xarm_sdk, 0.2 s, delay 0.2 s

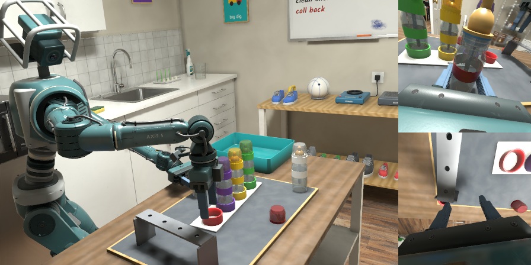R 342 -654 963, 2 -3 -100, 67 74 -1, 66. L 469 -307 860, 33 -93 -20, -94 -33 1, 51. Base. Camera -1 -1432 1421, 38 88 -29, 91 -41 -8
right.set_servo_cartesian([341.7, -654.0, 963.3, -179.6, 2.1, 137.6])
right.set_gripper_position(508)
left.set_servo_cartesian([468.8, -306.7, 859.8, 178.3, -78.7, -68.9])
left.set_gripper_position(391)
base.move(0.0, 0.0, 0.0)

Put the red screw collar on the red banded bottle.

right.set_servo_cartesian([309.0, -748.0, 929.2, -179.1, 0.7, 124.6])
left.set_servo_cartesian([468.9, -306.7, 859.6, 178.3, -78.8, -69.0])
left.set_gripper_position(355)
base.move(0.2, 0.1, 0.0)
